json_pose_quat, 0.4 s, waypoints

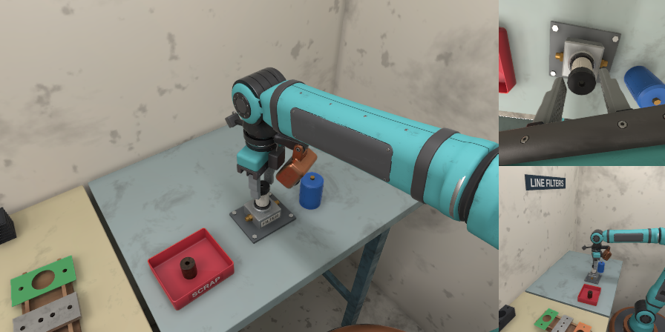R 467 -27 107, 0 0 -100, 23 -97 0, 43. Camera 65 360 674, 56 -49 -67, -68 -73 -3
{"arm": {"position": [0.467, -0.027, 0.107], "rotation": [0.001, -0.993, -0.117, 0.000], "gripper": 0.043}}

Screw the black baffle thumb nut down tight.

{"arm": {"position": [0.467, -0.027, 0.108], "rotation": [0.002, -0.825, -0.565, 0.001]}}
